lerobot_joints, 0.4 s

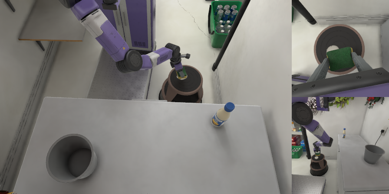R joints -54 44 -107 74 -149 52 43, 172 508 496, -11 32 -94, 94 33 0, 71. Torso joints 361. Camera 983 429 1666, -44 -10 -89, -16 99 -4
{"j1.pos": -53.8, "j2.pos": 43.6, "j3.pos": -106.6, "j4.pos": 74.4, "j5.pos": -148.8, "j6.pos": 52.1, "j7.pos": 42.7, "grip.pos": 64, "t1.pos": 361.4}

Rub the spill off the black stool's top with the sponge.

{"j1.pos": -53.8, "j2.pos": 43.4, "j3.pos": -106.6, "j4.pos": 74.0, "j5.pos": -149.0, "j6.pos": 51.7, "j7.pos": 42.7, "grip.pos": 64, "t1.pos": 361.2}
